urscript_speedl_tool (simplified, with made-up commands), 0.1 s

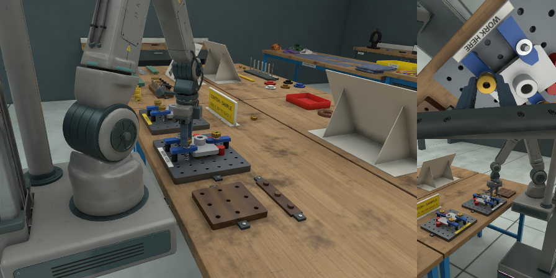R -57 369 869, 0 100 0, 26 0 97, 30. Base. Camera 460, 1 39 92, 100 -3 0

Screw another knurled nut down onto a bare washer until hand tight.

speedl(in_tool([0.000, 0.005, 0.001, 0.03, 0.00, 2.10]), a=5)
rq_move(255)
set_base([0.000, 0.000, 0.00])
